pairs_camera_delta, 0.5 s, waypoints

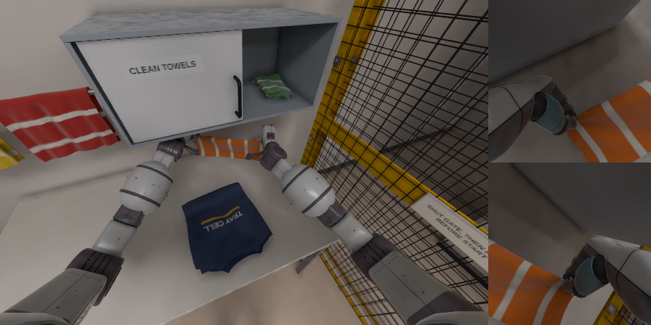R 114 -121 904, 6 6 100, 8 -100 6, 0, tips 22 44 154, 30 64 155, 6 63 155. L -254 -151 930, 6 6 100, -8 100 -6, 0, tips 21 -44 154, 30 -63 155, 5 -62 154. Base. Head 0 46. Camera 763, 0 -69 -72

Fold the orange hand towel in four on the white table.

R: position x=-74 y=+44 z=-47 rotation rx=+2.8 ry=+2.7 rz=+1.9 thumb thumb_x=+4 thumb_y=+35 thumb_z=-15 index index_x=-2 index_y=-25 index_z=-11 middle middle_x=+1 middle_y=-12 middle_z=-6 | L: position x=-72 y=+29 z=-32 rotation rx=+2.7 ry=+2.8 rz=+2.0 thumb thumb_x=+4 thumb_y=-36 thumb_z=-15 index index_x=-2 index_y=+24 index_z=-11 middle middle_x=+2 middle_y=+10 middle_z=-6 | base forward=+0 left=+0 turn_left=+0.0
